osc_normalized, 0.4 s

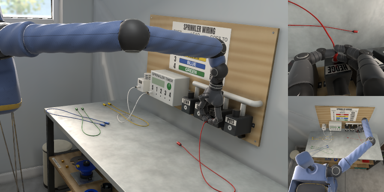R 905 -626 1068, 10 20 -97, 7 98 21, 0, tips 0 -14 159, 15 4 160, -15 13 161. Base. Camera -160 -1661 1583, 53 80 -27, 84 -54 6

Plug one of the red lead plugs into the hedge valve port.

[-0.002, 0.001, 0.002, 0.000, 0.000, 0.000, 0.70, 0.000, -0.144, 0.060, 0.000, 0.168, 0.043, 0.000, 0.132, 0.041, 0.000, 0.000, 0.000]
